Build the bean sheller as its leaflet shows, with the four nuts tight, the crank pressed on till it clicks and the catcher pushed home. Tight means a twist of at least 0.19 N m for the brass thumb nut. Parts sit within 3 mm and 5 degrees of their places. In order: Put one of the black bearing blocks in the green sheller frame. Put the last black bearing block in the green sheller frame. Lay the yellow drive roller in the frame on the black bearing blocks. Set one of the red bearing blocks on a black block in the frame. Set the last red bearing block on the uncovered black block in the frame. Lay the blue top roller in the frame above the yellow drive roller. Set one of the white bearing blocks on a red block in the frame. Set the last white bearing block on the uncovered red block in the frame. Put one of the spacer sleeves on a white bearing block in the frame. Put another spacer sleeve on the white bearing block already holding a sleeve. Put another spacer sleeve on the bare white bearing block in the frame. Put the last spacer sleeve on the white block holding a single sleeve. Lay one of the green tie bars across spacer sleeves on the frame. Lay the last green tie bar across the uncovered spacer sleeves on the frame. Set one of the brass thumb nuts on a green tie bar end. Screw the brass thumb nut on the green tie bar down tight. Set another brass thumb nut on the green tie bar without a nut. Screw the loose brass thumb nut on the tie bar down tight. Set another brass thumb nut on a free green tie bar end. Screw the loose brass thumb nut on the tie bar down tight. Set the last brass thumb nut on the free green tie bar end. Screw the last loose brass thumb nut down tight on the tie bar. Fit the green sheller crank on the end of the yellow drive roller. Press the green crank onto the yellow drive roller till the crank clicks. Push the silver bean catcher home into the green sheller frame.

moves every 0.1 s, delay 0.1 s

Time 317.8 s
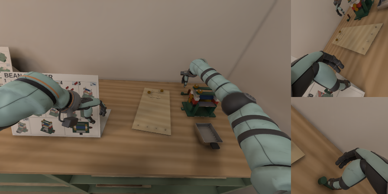C539 R575592409500600499513500599036t512515605i520563605m506564605e582554312 L456576314500600500456500410030t512482605i520439605m505439605e383559261

B502526542
B503524538
B502515523
hold
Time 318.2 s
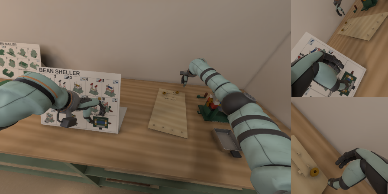C539 R575591409501600500513500599036t512515605i520563605m506564605e584554312 L456577313501600500456500410030t512482605i520439605m505439605e385559260

hold
hold
hold
hold
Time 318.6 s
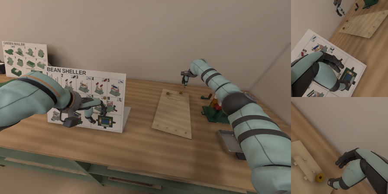C539 R576592409500600499513501599036t512515605i520563605m506564605e582554312 L456576313500600500456500410030t512482605i520439605m505439605e382558261

hold
hold
hold
hold
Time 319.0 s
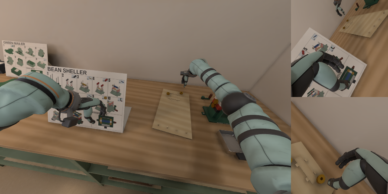C539 R576592409501600500513500599036t512515605i520563605m506564605e584554312 L456576314500600500456500410030t512482605i520439605m505439605e384559261

R500500498i500501500
R499506497t500499500m500501500
R499514497
R500518497i500501500
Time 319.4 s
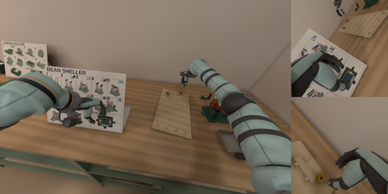C539 R576593409500600499513500599037t512515605i520564605m506564605e583555312 L456576313500600500456500410030t512482605i520439605m505439605e383559261

R500517498
R500510498
R500501497
hold
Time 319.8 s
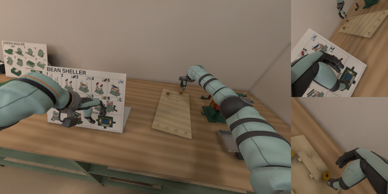C539 R576601409500600499513501599038t512514605i520565605m506565605e583558312 L456576313500600500456500410030t512482605i520439605m505439605e383559260

hold
hold
hold
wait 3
R499509497
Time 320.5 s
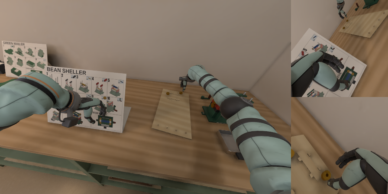C539 R576601408500600499513501599038t512514605i520565605m506565605e584558312 L456576313500600500456500410030t512482605i520439605m505439605e384559261

R498521498501501500500
R499523498
R499518498
R499510498
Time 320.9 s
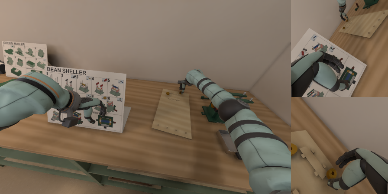C539 R576608408500600500514500599038t512514605i520565605m506565605e583562311 L456576314500600500456500410030t512482605i520439605m505439605e384559261

hold
R500498497
hold
hold
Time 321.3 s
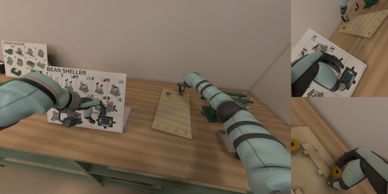C539 R576611408500600500514500599038t512514605i520565605m506565605e582563311 L456576313500600500456500410030t512482605i520439605m505439605e384559261

Rt500503500i500497500m500497500
Rt500505500i500495500m500495500
Rt500505500
Rt500505500i500495500m500495500
Rt500505500i500495500m500495500
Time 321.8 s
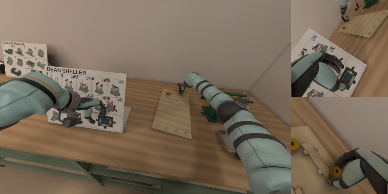C539 R576611408500600500514500599030t512518605i520561605m506561605e583563311 L456576313500600500456500410030t512482605i520439605m505439605e384559261

Ri500495500m500495500
Rt500505500i500495500m500495500
Rt500505500i500495500m500495500
Rt500501500i500499500m500499500
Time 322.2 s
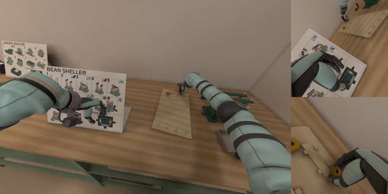C539 R576611408500600500514500599021t513522605i520555605m506556605e583563311 L456576313500600500456500410030t512482605i520439605m505439605e384559261

Rt501507498i499498499m499497498
Rt501514496i499495498m499494497
Rt502517495i499493498m499492497
R499496498t501516495i499493498
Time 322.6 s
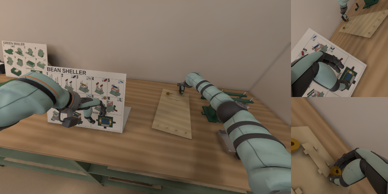C539 R576611408500600500514500599019t513523605i520554605m505555605e583563311 L456576313500600500456500410030t512482605i520439605m505439605e384559261

R499487498t501516495i499492498m500491497
R500476498
R500463496500498501500
R499455494500495501500
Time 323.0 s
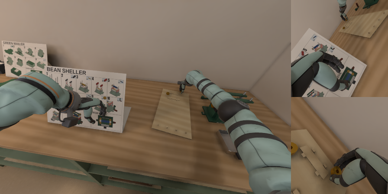C539 R576607409500600500514500599017t513524604i520554605m505555605e583561311 L456576313500600500456500410030t512482605i520439605m505439605e384559260

R499459490500490500500
R499469486500485500500
R499476484500482500500
R499478484500481500500
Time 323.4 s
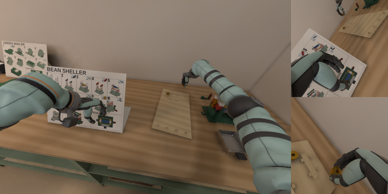C539 R575590405500600500499500600017t513524604i520554605m505555605e590556309 L456576313500600500456500410030t512482605i520439605m505439605e384559261

R499479484499481500500
R498479484499481500500
R498479484500482500500e506492497
R498479484500482500500e504491499
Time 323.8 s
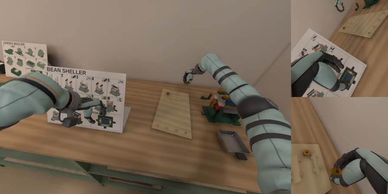C539 R575582399500600500471500596017t513524604i520554605m505555605e595554306 L456576314500600500456500410030t512482605i520439605m505439605e383559261

R499479484500482501500
R499480484500481501500
R499481484499481500500
R498482483499482500500t500515495
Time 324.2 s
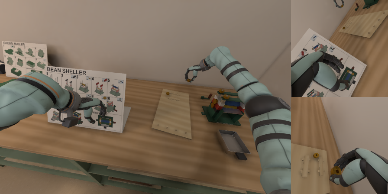C539 R574573393500600501446499584017t513524604i520554605m505555605e598551305 L456576314500600500456500410030t512482605i520439605m505439605e383559261

R498484481500482500500
R498486480500482500500
R498487479500482500500
R498489478499482500500
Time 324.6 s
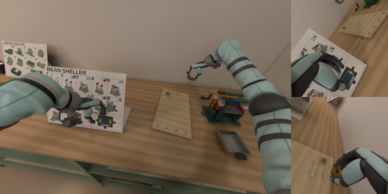C539 R574567385500600500424500566017t513524604i520553605m505555605e599549304 L456576314500600500456500410030t512482605i520439605m505439605e384559261

R498492476499482500500
R498494475499482500500
R498495475499482500500
R498495476500482500500
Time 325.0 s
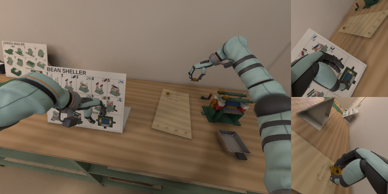C539 R573564376500600500409500542017t513524604i520553605m505555605e602548302 L456576314500600500456500410030t512482605i520439605m505439605e383559261

R498496478500484500500
R498496482499488500500
R498497489499493500500
hold
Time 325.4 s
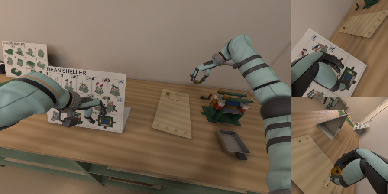C539 R573562367500600501402500520017t513524604i520553605m505555605e605548299 L456576314500600500456500410030t512482605i520439605m505439605e383559261

hold
hold
B500497496
B500488482
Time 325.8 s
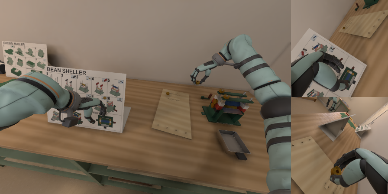C539 R572562366500600500402500518017t513524604i520553605m505555605e605548299 L456576314500600500456500410030t512482605i520439605m505439605e383559261

B500475464
B499464450
B499458443
B499458442
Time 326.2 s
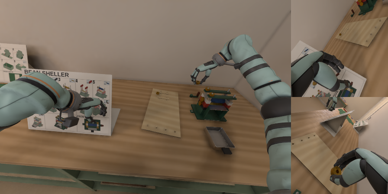C539 R574562366501600500402501518017t513524604i520553605m505555605e608548300 L457577314501600500456500410030t512482605i520439605m505439605e386559262

B499463448
B499473461
R492494495 B499486479
hold
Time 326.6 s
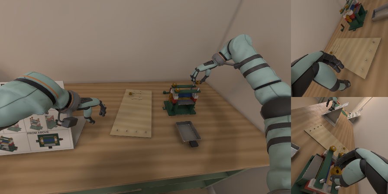C539 R572563366499600500402499518017t513524604i520553605m505555605e603548298 L455576313499600500456500410030t512482605i520439605m505439605e380558259

hold
hold
hold
hold
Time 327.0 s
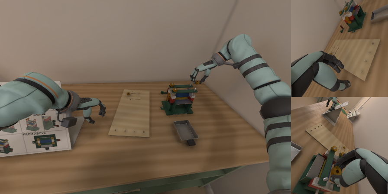C539 R572562366500600500402500518017t513524604i520553605m505555605e606548300 L456577314501600500456500410030t512482605i520439605m505439605e384559261

hold
hold
hold
hold
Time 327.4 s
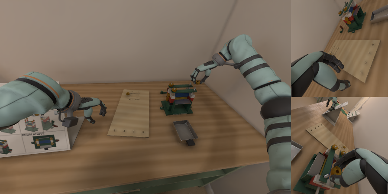C539 R572562366500600500402500518017t513524604i520553605m505555605e605548299 L456576314500600500456500410030t512482605i520439605m505439605e383559261

hold
R501501499
R502504499
hold
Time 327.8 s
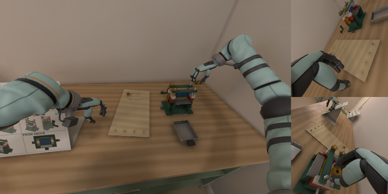C539 R573563366500600500402500518017t513524604i520553605m505555605e605548299 L456576314500600500456500410030t512482605i520439605m505439605e384559261

hold
hold
R499499498501500500500
R500501497501500501500
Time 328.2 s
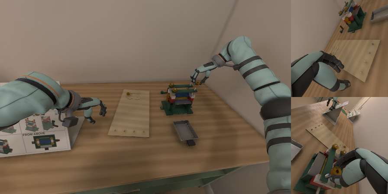C539 R573564366500600500402500518017t513524604i520553605m505555605e605549299 L456576314500600500456500410030t512482605i520439605m505439605e383559261

R500505497501500501500
R500509498
R500509499
R499507498
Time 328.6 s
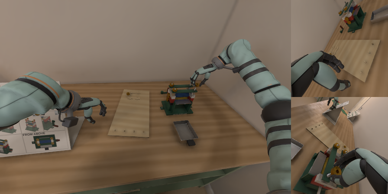C539 R573567366499600501402499518017t512524604i520553605m505555605e607551298 L456576314500600500456500410030t512482605i520439605m505439605e383559261

R499503498
hold
hold
hold
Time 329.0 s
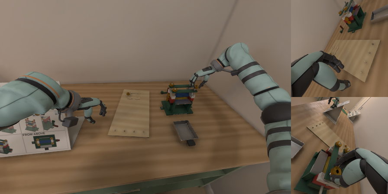C539 R573569366499600501402499518017t512524604i520553605m505555605e607552298 L456576314500600500456500410030t512482605i520439605m505439605e383559261

R499500499
R499503499
R500505498
R500504498
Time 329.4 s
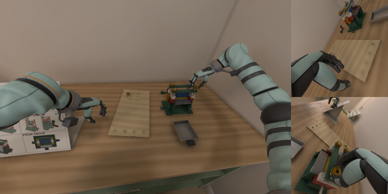C539 R573570366499600501402499518017t512524604i520553605m505555605e607553298 L456576314500600500456500410030t512482605i520439605m505439605e383559261

hold
R499500498
hold
hold
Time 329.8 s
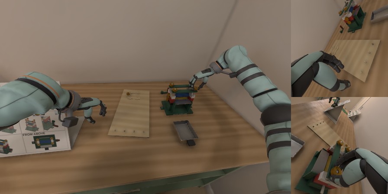C539 R573572366499600501402499518017t512524604i520553605m505555605e608554297 L456576314500600500456500410030t512482605i520439605m505439605e384559261

hold
hold
R500498498
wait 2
R500498498500523500500
R501498498499546500500
R501498498500553500500
